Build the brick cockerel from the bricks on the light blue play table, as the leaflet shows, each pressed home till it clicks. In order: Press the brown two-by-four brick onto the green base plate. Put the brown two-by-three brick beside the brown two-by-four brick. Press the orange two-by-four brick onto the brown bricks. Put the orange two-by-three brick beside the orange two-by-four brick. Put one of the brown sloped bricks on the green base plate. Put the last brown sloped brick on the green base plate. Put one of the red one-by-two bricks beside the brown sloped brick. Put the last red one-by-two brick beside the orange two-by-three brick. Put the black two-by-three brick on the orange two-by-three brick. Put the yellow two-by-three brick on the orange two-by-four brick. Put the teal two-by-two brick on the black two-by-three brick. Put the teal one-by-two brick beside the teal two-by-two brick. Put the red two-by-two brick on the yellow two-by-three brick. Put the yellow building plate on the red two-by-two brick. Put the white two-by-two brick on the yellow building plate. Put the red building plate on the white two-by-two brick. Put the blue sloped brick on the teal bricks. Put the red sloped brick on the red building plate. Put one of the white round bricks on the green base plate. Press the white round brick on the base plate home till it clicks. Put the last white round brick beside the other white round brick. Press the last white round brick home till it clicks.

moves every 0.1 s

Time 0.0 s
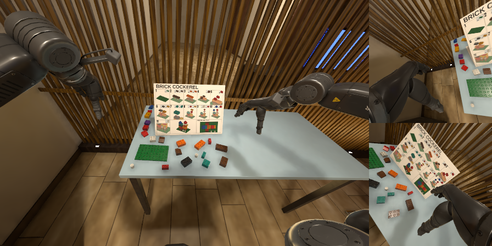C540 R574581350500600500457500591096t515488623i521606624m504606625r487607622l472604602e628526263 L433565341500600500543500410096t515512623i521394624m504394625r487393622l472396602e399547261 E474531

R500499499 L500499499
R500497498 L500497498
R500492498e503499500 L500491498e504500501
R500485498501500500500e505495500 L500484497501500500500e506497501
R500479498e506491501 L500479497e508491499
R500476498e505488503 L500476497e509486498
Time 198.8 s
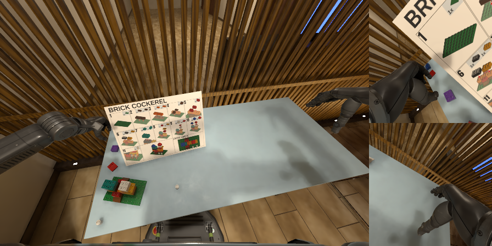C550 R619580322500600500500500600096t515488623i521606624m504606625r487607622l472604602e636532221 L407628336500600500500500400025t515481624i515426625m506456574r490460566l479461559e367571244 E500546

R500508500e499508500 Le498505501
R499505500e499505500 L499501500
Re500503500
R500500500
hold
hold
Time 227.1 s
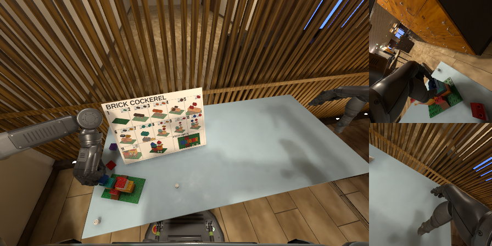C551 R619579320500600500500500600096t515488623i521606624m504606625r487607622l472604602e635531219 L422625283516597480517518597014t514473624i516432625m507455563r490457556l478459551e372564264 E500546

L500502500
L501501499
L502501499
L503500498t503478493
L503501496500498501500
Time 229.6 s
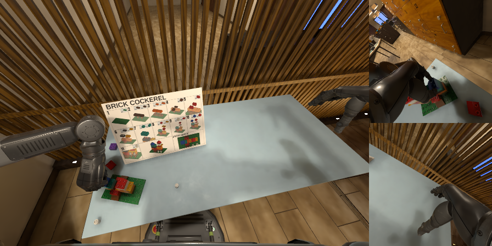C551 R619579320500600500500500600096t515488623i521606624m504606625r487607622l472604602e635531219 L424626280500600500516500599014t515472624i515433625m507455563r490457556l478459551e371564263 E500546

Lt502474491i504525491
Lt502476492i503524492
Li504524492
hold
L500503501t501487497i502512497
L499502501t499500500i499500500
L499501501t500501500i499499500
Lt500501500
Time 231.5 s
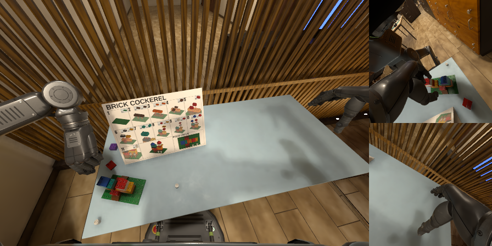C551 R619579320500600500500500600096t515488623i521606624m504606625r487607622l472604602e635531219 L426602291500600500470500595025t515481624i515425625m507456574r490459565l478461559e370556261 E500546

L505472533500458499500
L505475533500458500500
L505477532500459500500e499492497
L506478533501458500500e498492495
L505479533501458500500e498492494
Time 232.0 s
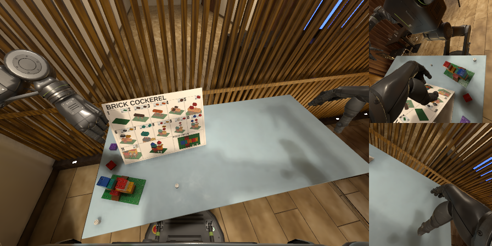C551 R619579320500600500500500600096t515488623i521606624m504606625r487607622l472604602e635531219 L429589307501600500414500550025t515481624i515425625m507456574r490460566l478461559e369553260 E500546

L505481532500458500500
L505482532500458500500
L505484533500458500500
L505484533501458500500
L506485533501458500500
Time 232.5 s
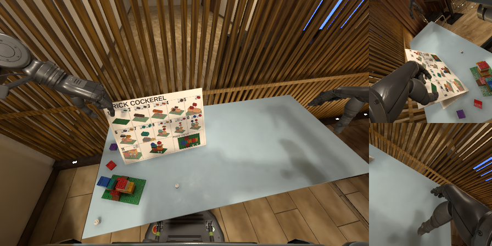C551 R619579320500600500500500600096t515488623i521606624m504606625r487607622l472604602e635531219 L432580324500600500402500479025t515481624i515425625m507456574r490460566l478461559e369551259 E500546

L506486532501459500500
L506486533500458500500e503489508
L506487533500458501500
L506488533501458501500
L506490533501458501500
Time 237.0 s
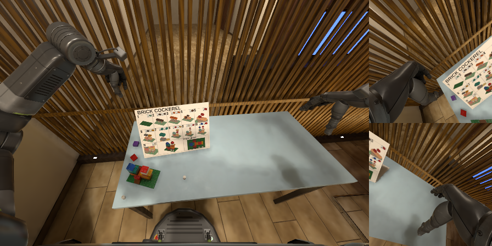C547 R619581329500600500500500600096t515488623i521606624m504606625r487607622l472604602e638538230 L437574364499600501500501400025t515481624i515425625m507456574r490460566l478461559e387562295 E500546

B446503532
B452503529
B462502524
B474501516
B487501508
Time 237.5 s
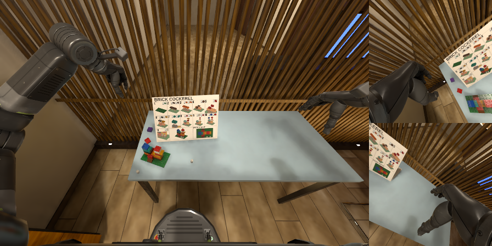C546 R619581330500600500500500600096t515488623i521606624m504606625r487607622l472604602e638539232 L437574365499600501499501400025t515481624i515425625m507456574r490460566l478461559e387562293 E500546

hold
hold
hold
hold
hold
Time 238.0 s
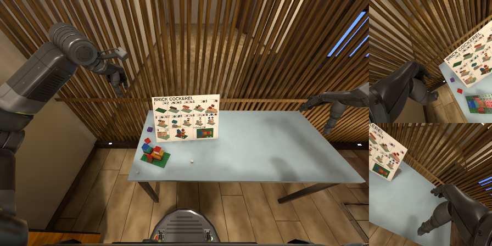C547 R619581329500600499500501600096t515488623i521606624m504606625r487607622l472604602e637539229 L437575364499600500499500400025t515481624i515425625m507456574r490460566l478461559e386562290 E500546

hold
hold
hold
L499509502500503500500
L499520503500507500500
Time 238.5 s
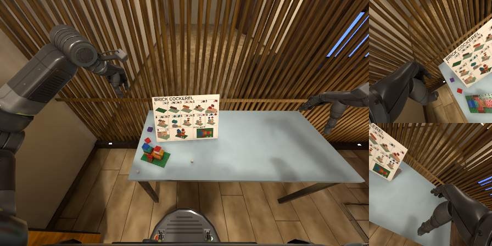C547 R619581330500600499500501600096t515488623i521606624m504606625r487607622l472604602e637539230 L437575365499600501498501400025t515481624i515425625m507456574r490460566l478461559e386562290 E500546

L498535504500511500500
L498546505500514500500
L498558506500517499500
L498565508500518499500
L499569508500518500500
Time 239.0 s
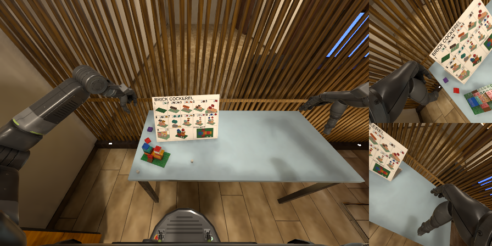C547 R619581330500600500500500600096t515488623i521606624m504606625r487607622l472604602e637539230 L437604368500600500470500405025t515481624i515425625m507456574r490460566l478461559e383573285 E500546

L499569507500518500500e501522492
L499570507500518500500
L499568507500518499500
L500570507500518499500
L499569507501517500500
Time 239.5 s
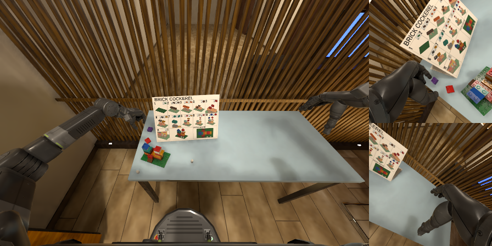C547 R619581330500600500500500600096t515488623i521606624m504606625r487607622l472604602e637539230 L437639372500600499442499419025t515481624i515425625m507456574r490460566l478461559e387586284 E500546

L498565507501516500500
L499557506501514500500
L499544504501510500500
L500533502501507500500
L499518501
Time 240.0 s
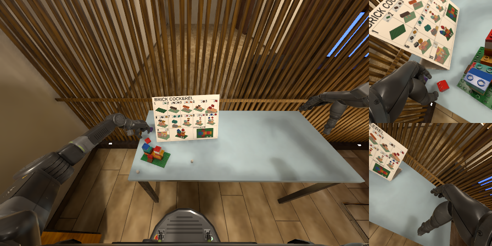C547 R619581330500600499500501600096t515488623i521606624m504606625r487607622l472604602e637539230 L437664374501600500428500431025t515481624i515425625m507456574r490460566l478461559e397597287 E500546

hold
hold
hold
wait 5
L499498500
hold
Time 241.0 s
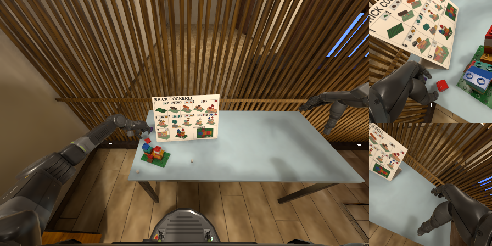C547 R619581330500600499500501600096t515488623i521606624m504606625r487607622l472604602e637539230 L436664374500600500427500431025t515481624i515425625m507456574r490460566l478461559e398597287 E500546

hold
hold
L503509497499501501500
L506519495
L506524496
L501521498t500498500i500502500
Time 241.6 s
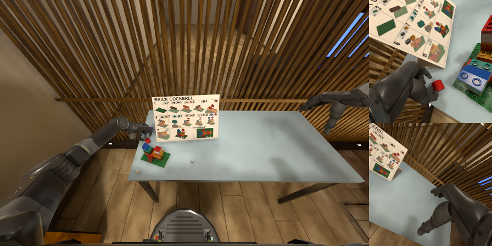C547 R619581330500600499500501600096t515488623i521606624m504606625r487607622l472604602e637539230 L438670373499600499427499432025t515481624i515425625m507456574r490460566l478461559e401600287 E500546

L500515499t500496500i500504500e506503502
L499508499i500504500e502501502
Lt500497500i500504500
Lt500497500i500504500
Li500504500
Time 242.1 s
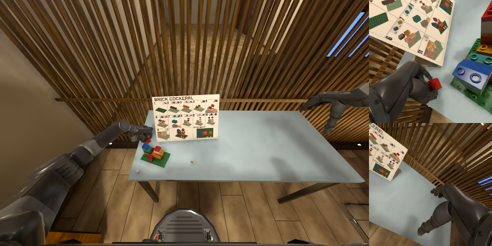C547 R619581330500600499500501600096t515488623i521606624m504606625r487607622l472604602e637539230 L438674373500600499427499432018t515476624i515431625m507456574r490460566l478461559e402601288 E500546

Lt500497500
Lt500495499i501506499
L499495500t501480495i503520494m500500498r500499498l501500498
L500486500t503467487i505532486m500500497r500500497
L501473498t504464485i506534484m500500497r500500497l501500497
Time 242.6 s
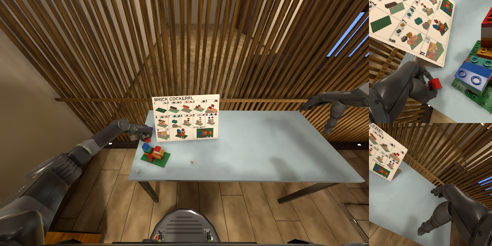C547 R619581330500600499500501600096t515488623i521606624m504606625r487607622l472604602e637539230 L438672373499600499427499432014t515474624i517433625m507456572r490460564l479460558e401600288 E500546

L503462494500498498500t504465486m500500497r500500497
L507454488500495497500i503534484m500500497r500500497l501500498
L513450480500492495500t505468487i504532486m500500497r500500497l500500498
L519451470500488493500t505473491i504527490m500500497r500500497l500500498
L524457461501485492500t505478493i502522492m500500497l500500498
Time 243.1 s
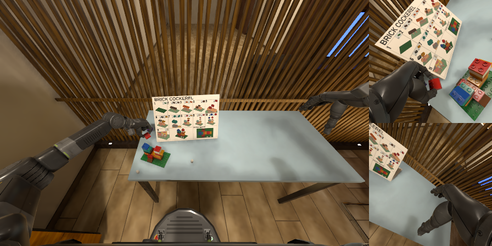C547 R619581330500600499500501600096t515488623i521606624m504606625r487607622l472604602e637539230 L445648363506600501437504423013t514473624i521433625m507456567r490460559l479460554e388593280 E500546

L529463455501482491500t505481494i499520493m500500497r500499498l500499498
L531472452501481490500t505482495i498519494m500500497r500499498l500499498
L530481456502482490500t503482495i500518494m500499498
L525491463502485491500i502517495r499499499l500499499
L518499474501489493500m500499499l500499499e498510485
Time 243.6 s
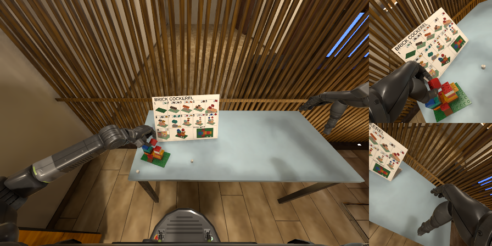C547 R619581330500600500500500600096t515488623i521606624m504606625r487607622l472604602e637539230 L458637344519598508461515409015t517474624i515433625m507456563r490459557l478459552e380593267 E500546

L510508485501493496500t501480494i503519494r500499499e501509491
L505511493t501478493i503522493r500498499
L502507497500499499500t501476493i503523492
L500502500i504523492
Lt501477493
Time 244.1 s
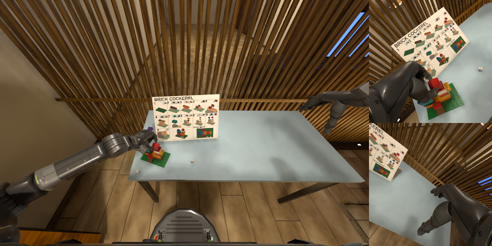C547 R619581330500600500500500600096t515488623i521606624m504606625r487607622l472604602e637539230 L461640340522597510468517407015t517474624i515433625m507455563r490457556l478458551e380596264 E500546

Lt501478493i504522493
Lt500480494i503520494
Lt500481494i503519494
hold
Lt500483495i503518494
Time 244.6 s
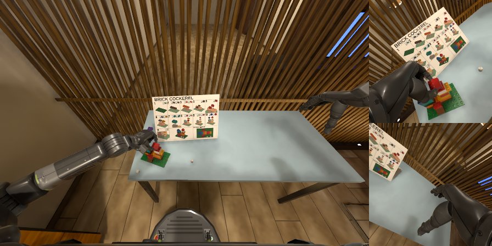C547 R619581330500600500500500600096t515488623i521606624m504606625r487607622l472604602e637539230 L461640340522597510468517407015t516474624i515433625m507455563r490457556l478458551e380596264 E500546

hold
Lt501482495
Lt501480494i503520494
Lt501478493i503521493
L499500500
Lt501479494
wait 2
L500505501502502502500
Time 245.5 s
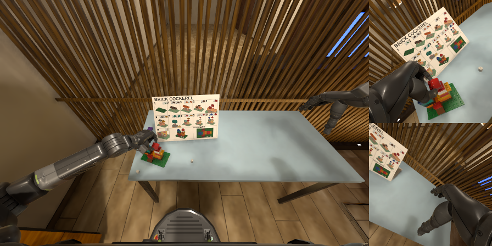C547 R619581330500600500500500600096t515488623i521606624m504606625r487607622l472604602e637539230 L461641340522597510468517407015t516474624i515433625m507455563r490457556l478458551e380596264 E500546

L500510501504504503500t501480494i504520494
L500510500503504503500
L500506500
L500503500
L501501500
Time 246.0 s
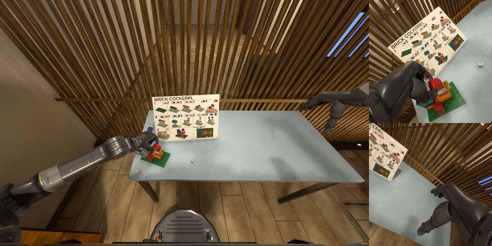C547 R619581330500600500500500600096t515488623i521606624m504606625r487607622l472604602e637539230 L462644341519597512463519409015t515474624i517433625m507455563r490457556l478458551e381597264 E500546

L502501500t502479494i502521493
L503501501500499500500
L503501502499498501500
L503500504498496502500
L504501505496494505500
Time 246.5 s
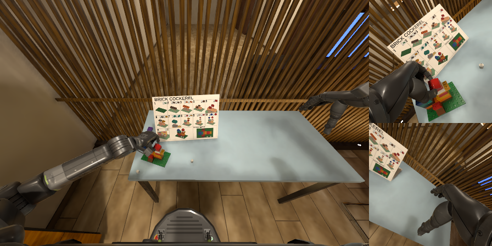C547 R619581330500600500500500600096t515488623i521606624m504606625r487607622l472604602e637539230 L463644341516598511466516407015t515474624i517433625m507455563r490457556l478458551e383599266 E500546

L503501504495494508500
L503501502496501510500
L503500501497510509500
L503501501497513508500
L502501501497511506500
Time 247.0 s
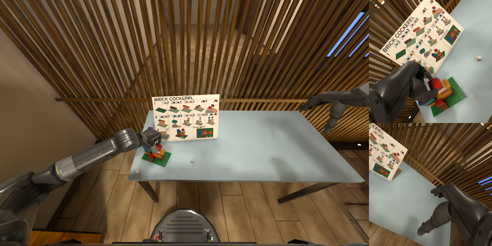C547 R619581330500600500500500600096t515488623i521606624m504606625r487607622l472604602e637539230 L464644342502600505457505410015t517474624i516433625m507455563r490457556l478458551e387599273 E500546

L501501500498504505500
L500502500498497504500
L500503500499494502500
L499505500499495501500t501475492i503525491
L499506500t503465485i505534484
